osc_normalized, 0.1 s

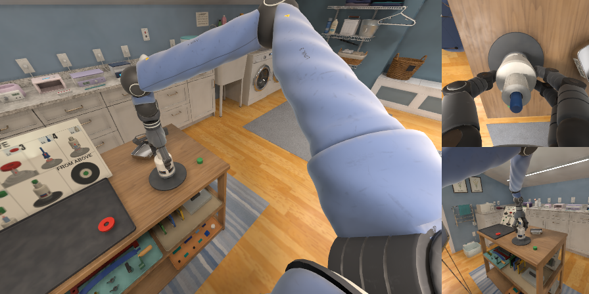R 736 -34 897, 0 -1 -100, 98 20 0, 66, tips 0 -44 176, 15 44 178, -15 44 178. Camera 134 -40 1430, 69 -32 -65, -42 -91 0

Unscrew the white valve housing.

[0.000, 0.000, 0.000, 0.000, 0.000, 0.153, 0.33, 0.000, 0.000, 0.000, 0.000, 0.000, 0.000, 0.000, 0.000, 0.000]
